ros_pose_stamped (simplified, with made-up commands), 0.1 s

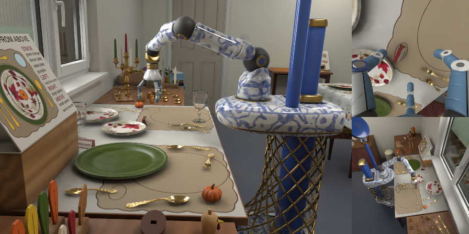R 529 -242 136, 1 0 -100, -100 5 -1, 110, tips 0 -63 147, 55 32 147, -55 32 147. Base. Camera 406 1384 457, 0 -97 -25, -100 0 2
pose: {position: {x: 0.5289, y: -0.2415, z: 0.1360}, orientation: {x: -0.688, y: 0.726, z: -0.005, w: 0.005}}
gripper: {position: 0.1100}
thumb: {thumb_x: 0.0000, thumb_y: -0.0630, thumb_z: 0.1470}
index: {index_x: 0.0546, index_y: 0.0316, index_z: 0.1465}
middle: {middle_x: -0.0545, middle_y: 0.0316, middle_z: 0.1467}
base: {forward: 0.0000, left: 0.0000, turn_left: 0.000}

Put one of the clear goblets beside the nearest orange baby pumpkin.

pose: {position: {x: 0.4805, y: -0.2625, z: 0.1619}, orientation: {x: -0.679, y: 0.734, z: 0.000, w: 0.001}}
gripper: {position: 0.1106}
thumb: {thumb_x: 0.0000, thumb_y: -0.0631, thumb_z: 0.1470}
index: {index_x: 0.0549, index_y: 0.0318, index_z: 0.1465}
middle: {middle_x: -0.0549, middle_y: 0.0318, middle_z: 0.1467}
